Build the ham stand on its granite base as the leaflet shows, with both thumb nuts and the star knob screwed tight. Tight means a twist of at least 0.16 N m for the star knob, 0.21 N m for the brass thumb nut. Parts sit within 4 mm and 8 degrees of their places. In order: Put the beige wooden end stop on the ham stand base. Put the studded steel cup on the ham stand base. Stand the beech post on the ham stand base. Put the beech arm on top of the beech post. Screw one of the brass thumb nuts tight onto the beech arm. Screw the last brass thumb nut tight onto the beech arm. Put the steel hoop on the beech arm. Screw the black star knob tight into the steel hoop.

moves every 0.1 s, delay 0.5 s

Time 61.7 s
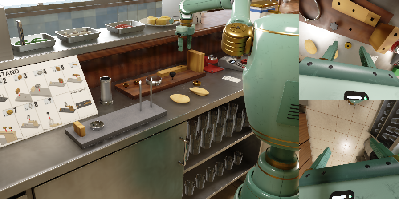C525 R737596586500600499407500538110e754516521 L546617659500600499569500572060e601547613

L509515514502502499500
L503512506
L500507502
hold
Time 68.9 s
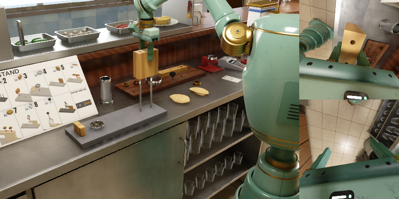C525 R737596586500600499407500538110e754516521 L495598553500600500435500576040e552524596

L500505500
L501506500500499500500
L501506500
L500506500
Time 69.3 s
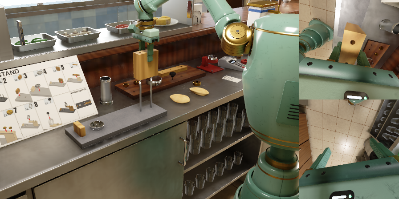C525 R737596586500600499407500538110e754516521 L495599553500600500435500576040e551525596

L500506499
hold
hold
L500499500
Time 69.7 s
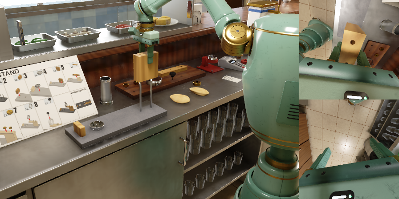C525 R737596586500600499407500538110e754516521 L495601553500600500434500575040e551526596

hold
hold
hold
L501504500500500500506
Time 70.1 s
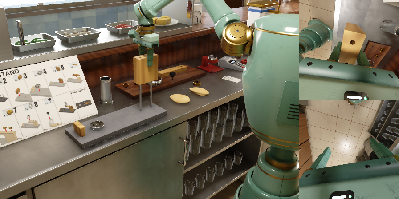C525 R737596586500600499407500538110e754516521 L495604553500600500434500575040e550527597

L501511500
L500520499
L500526499
L500528500
L500528500
L500528499
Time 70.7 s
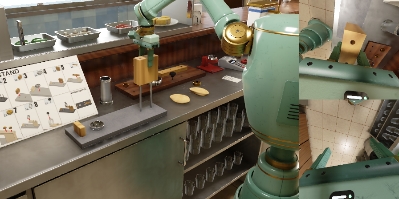C525 R737596586500600499407500538110e754516521 L495605553500600500434500575040e550527597

L500528500
L500528500e489510499
L501527500
L501522500
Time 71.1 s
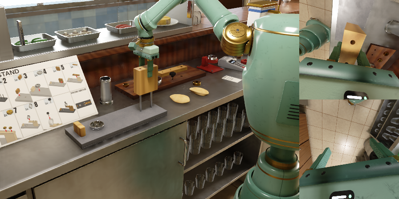C525 R737596586500600499407500538110e754516521 L495617553500600500434500575040e545532598

L500517499
L500511500
L500507500
hold
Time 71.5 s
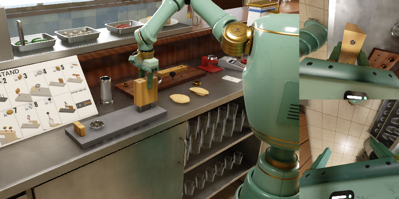C525 R737596586500600499407500538110e754516521 L495631553500600500434500575040e540538598

hold
hold
L500502500500500500516
hold
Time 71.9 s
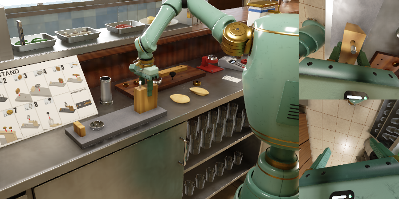C525 R737596586500600499407500538110e754516521 L495638553500600500434500575040e537542598

L500501499
hold
hold
L500495500
L500489500
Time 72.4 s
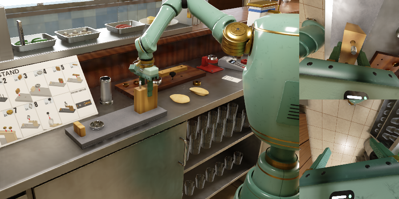C525 R737596586500600499407500538110e754516521 L495638553500600500434500575051e536542598

L500481500
L500472501
L501461504
L503454511
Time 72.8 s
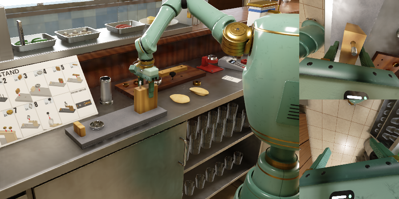C525 R737596586500600499407500538110e754516521 L495638553500600500434500575056e536543598

L508457527
L513465543
L516477554499501499500
L517489559
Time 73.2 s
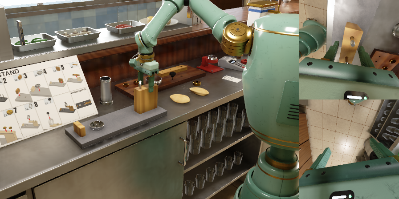C525 R737596586500600499407500538110e754516521 L495630554500600500434500575056e540539598

L517498561e539512516
L517504560e535513513
L517509560
L517512560501501500509
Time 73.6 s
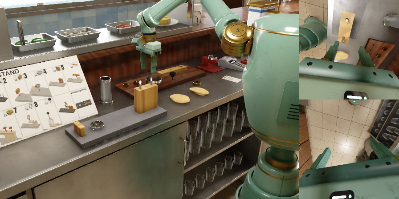C525 R737596586500600499407501538110e754515521 L498612565499600500434499575056e555532603

L517515561
L517517560
L517519560
L517520558e509525507
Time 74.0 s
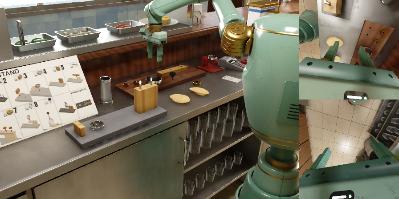C525 R737596586500600499407501538110e754515521 L505610591500600499435501576056e573537611

L517522558e505526506
L516524557e502527505
L516527556
L516530554
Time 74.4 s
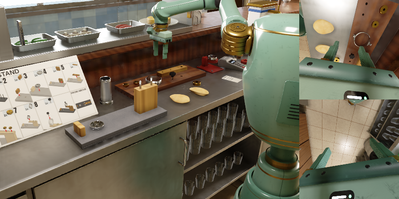C525 R737596586500600499407500538110e754515521 L512616618499600499436500576056e584548616

L514533551502501500500
L512534545
L509531529
L505526514
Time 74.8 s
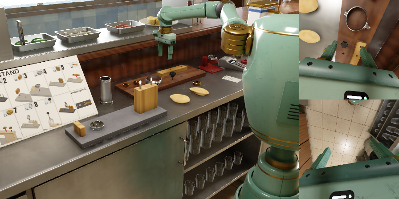C525 R737596586500600499407500538110e754516521 L518625643499600499436500577065e586560619

L501517505
L500509501
hold
L500501500
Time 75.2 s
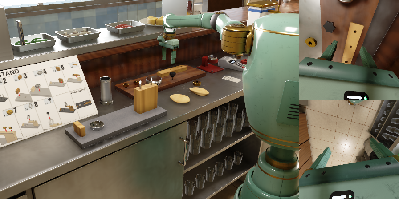C525 R737596586500600499407500538110e754515521 L524638665499600499437500577065e580574620

hold
hold
L500506500500500499500
L500512499
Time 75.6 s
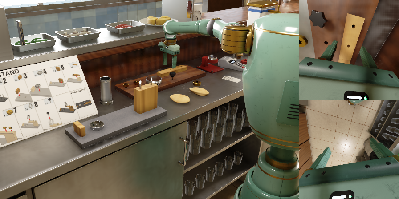C525 R737596586500600499407500538110e754515521 L525646669499600500437500577065e578580620

L499516499
L499517500
L500515500
L500510500
L500504499
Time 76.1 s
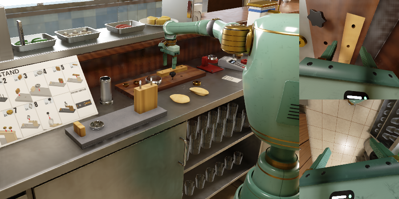C525 R737596586500600499407500538110e754515521 L525648669500600500437500577065e577580619

hold
hold
L500499500500500500466
hold
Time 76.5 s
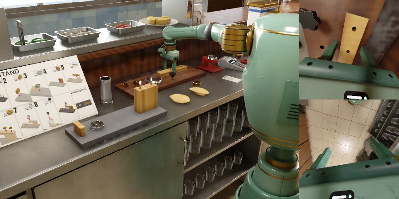C525 R737596586500600499407500538110e754515521 L525655669500600500437500577065e575585619

hold
hold
hold
L500495500
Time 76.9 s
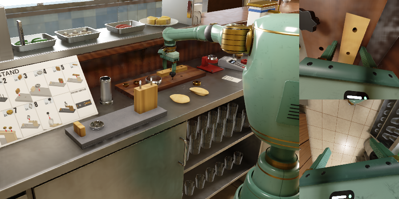C525 R737596586500600499407500538110e754515521 L525656669500600500437500577065e575585619

L500488500
L500479499
L500473499
L500475500
L500483500e501487501
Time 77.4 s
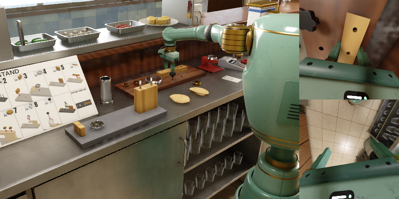C525 R737596586500600499407500538110e754515521 L525656669500600500437500577045e575585619

L500491499
hold
hold
L500499500
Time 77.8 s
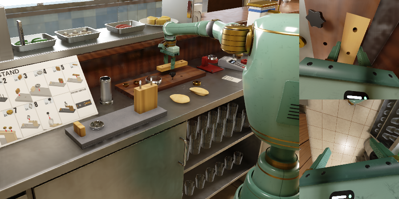C525 R737596586500600499407500538110e754515521 L525647669500600500437500577045e577581619

L499499499
L498497494500496500500
L496493486500490500500
L492488472500478500500
L487484457499467500500
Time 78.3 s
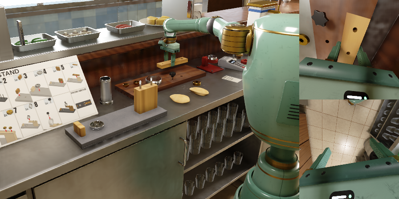C525 R737596586500600499407500538110e754516521 L525644669500600500437500577045e578577620

L485482448499461500500
L483480444499458500500
L483480443499456500500e503489500
L483480442499456500500
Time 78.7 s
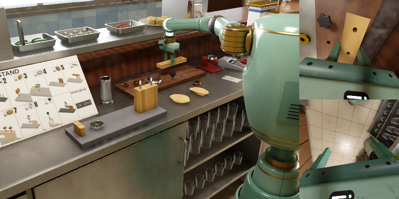C525 R737596586500600499407500538110e754516521 L524642665500600500428500569045e580576620

L482480442499456500500
L482481442499455499500
L482482442499455499500
L482482442499456500500e478494500
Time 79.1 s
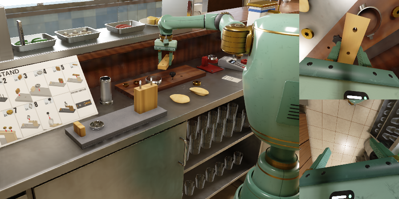C525 R737596586500600499407501538110e754515521 L517634642499600501401499516045e587573620

L482482442499456500500e473494499
L482483441499456500500e468497498
L481484441500456500500e463496496
L481485441500456500500
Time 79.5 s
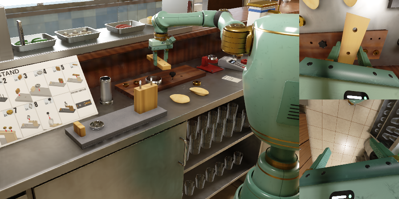C525 R737596586500600499407500538110e754516521 L510625617499600501413500451045e584569620

L482486441500456500500
L482488442499457500500
L483491443499458500500
L484496447500461501500
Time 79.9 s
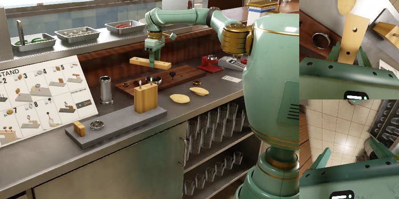C525 R737596586500600499407500538110e754515521 L503618592499600500462500408045e573567619

L488505461500469501500
L492512475499479501500e480514488
L497511488499489501500
L500506497
